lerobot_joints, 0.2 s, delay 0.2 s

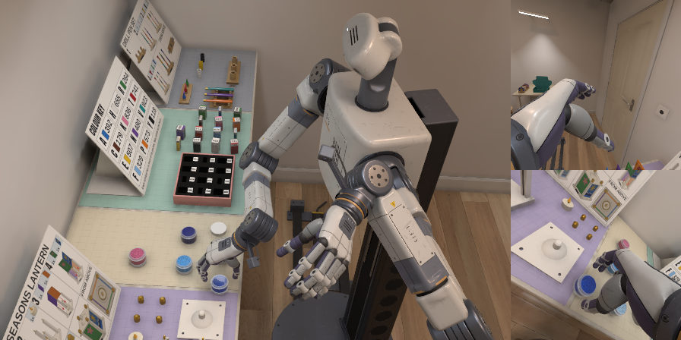R joints 33 5 -74 102 -4 -102 82, 429 68 862, 0 0 -100, 98 -18 0, 68, tips 15 6 124, 24 88 125, 6 89 125, -10 40 67, -21 39 60. L joints -33 85 88 143 46 -109 104, 374 466 1403, 81 18 -56, -10 -90 -43, 96, tips 15 12 123, 21 -106 124, 4 -106 125, -13 -107 122, -28 -104 102. Torso joints 776. Base. Camera 575 1041 2192, -17 -71 -69, -98 20 3
{"right_j1.pos": 33.1, "right_j2.pos": 5.1, "right_j3.pos": -74.0, "right_j4.pos": 101.7, "right_j5.pos": -3.7, "right_j6.pos": -101.9, "right_j7.pos": 81.7, "right_grip.pos": 71, "right_thumb_x.pos": 15.0, "right_thumb_y.pos": 5.6, "right_thumb_z.pos": 124.4, "right_index_x.pos": 23.8, "right_index_y.pos": 88.3, "right_index_z.pos": 125.4, "right_middle_x.pos": 6.4, "right_middle_y.pos": 88.5, "right_middle_z.pos": 125.3, "right_ring_x.pos": -10.0, "right_ring_y.pos": 40.2, "right_ring_z.pos": 66.6, "right_little_x.pos": -21.4, "right_little_y.pos": 38.9, "right_little_z.pos": 60.2, "left_j1.pos": -32.8, "left_j2.pos": 84.7, "left_j3.pos": 87.6, "left_j4.pos": 142.7, "left_j5.pos": 46.4, "left_j6.pos": -109.4, "left_j7.pos": 104.4, "left_grip.pos": 100, "left_thumb_x.pos": 15.0, "left_thumb_y.pos": 12.0, "left_thumb_z.pos": 123.1, "left_index_x.pos": 21.1, "left_index_y.pos": -105.6, "left_index_z.pos": 124.2, "left_middle_x.pos": 4.0, "left_middle_y.pos": -106.2, "left_middle_z.pos": 125.3, "left_ring_x.pos": -12.6, "left_ring_y.pos": -106.9, "left_ring_z.pos": 121.5, "left_little_x.pos": -28.2, "left_little_y.pos": -104.4, "left_little_z.pos": 102.2, "t1.pos": 776.1, "forward.pos": 0.0, "left.pos": 0.0, "turn_left.pos": 0.0}

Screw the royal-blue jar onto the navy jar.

{"right_j1.pos": 31.1, "right_j2.pos": 5.5, "right_j3.pos": -75.2, "right_j4.pos": 97.1, "right_j5.pos": -5.7, "right_j6.pos": -96.6, "right_j7.pos": 83.1, "right_grip.pos": 71, "right_thumb_x.pos": 15.1, "right_thumb_y.pos": 5.2, "right_thumb_z.pos": 124.4, "right_index_x.pos": 23.7, "right_index_y.pos": 88.6, "right_index_z.pos": 125.4, "right_middle_x.pos": 6.3, "right_middle_y.pos": 88.8, "right_middle_z.pos": 125.3, "right_ring_x.pos": -10.0, "right_ring_y.pos": 40.2, "right_ring_z.pos": 66.6, "right_little_x.pos": -21.4, "right_little_y.pos": 38.9, "right_little_z.pos": 59.2, "left_j1.pos": -32.8, "left_j2.pos": 84.7, "left_j3.pos": 87.6, "left_j4.pos": 142.7, "left_j5.pos": 46.3, "left_j6.pos": -109.3, "left_j7.pos": 104.3, "left_grip.pos": 100, "left_thumb_x.pos": 15.0, "left_thumb_y.pos": 11.9, "left_thumb_z.pos": 123.1, "left_index_x.pos": 21.1, "left_index_y.pos": -105.6, "left_index_z.pos": 124.2, "left_middle_x.pos": 4.0, "left_middle_y.pos": -106.2, "left_middle_z.pos": 125.3, "left_ring_x.pos": -12.6, "left_ring_y.pos": -106.9, "left_ring_z.pos": 121.5, "left_little_x.pos": -28.2, "left_little_y.pos": -104.4, "left_little_z.pos": 102.2, "t1.pos": 776.1, "forward.pos": 0.0, "left.pos": -0.2, "turn_left.pos": 0.0}
